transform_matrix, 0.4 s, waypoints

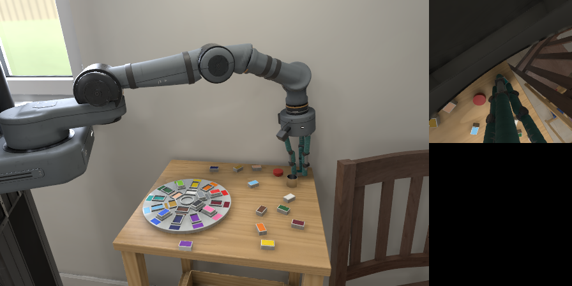R 768 -7 23, 12 0 -99, 96 -26 12, 23. Base. Camera 307 -753 500, 22 89 -41, 97 -26 -4
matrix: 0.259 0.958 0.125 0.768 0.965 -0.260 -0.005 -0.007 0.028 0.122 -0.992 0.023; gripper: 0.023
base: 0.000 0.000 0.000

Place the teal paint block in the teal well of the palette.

matrix: 0.270 0.955 0.122 0.723 0.962 -0.271 -0.006 -0.008 0.028 0.119 -0.992 0.065; gripper: 0.020
base: 0.000 0.000 -0.001
